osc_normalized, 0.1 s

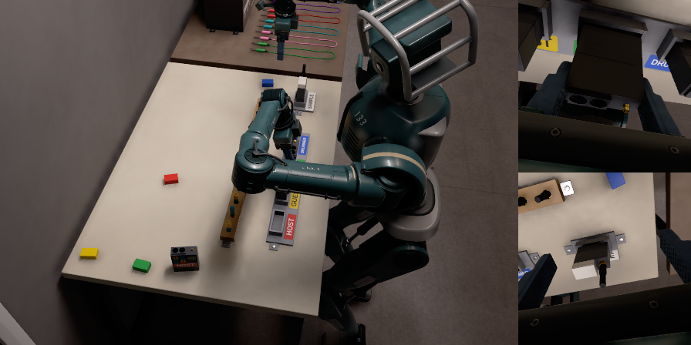R 379 -409 1055, -1 0 -100, 0 -100 0, 110. L 287 -27 949, -30 -6 -95, 0 -100 6, 65. Base. Camera 217 989 1995, 11 -65 -75, -98 -18 1

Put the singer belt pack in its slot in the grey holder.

[0.000, 0.000, 0.000, 0.000, 0.000, 0.000, -1.00, 0.004, -0.004, -0.008, 0.009, 0.026, 0.003, -0.01, 0.000, 0.000, 0.000]
